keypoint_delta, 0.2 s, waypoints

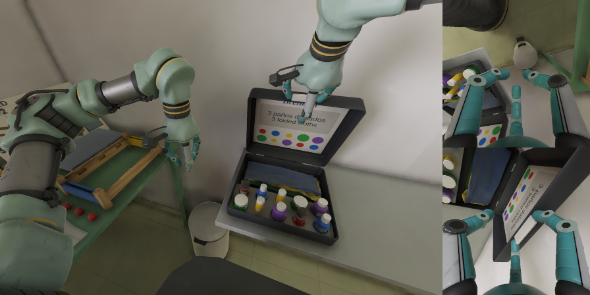R 214 164 421, 18 84 52, 27 -55 79, 71, tips 0 -50 146, 36 19 148, -36 18 148. L -101 320 366, 1 100 0, -99 1 10, 27, tips 0 21 146, 19 -11 146, -18 -10 146. Base. Head 20 36. Camera 479, 0 59 81, 100 0 0

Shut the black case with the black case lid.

R494506479501494507494512485t500500500i493498499m508498499 L500500500505500499496500500t500500500i500500500m500500500 B500500500
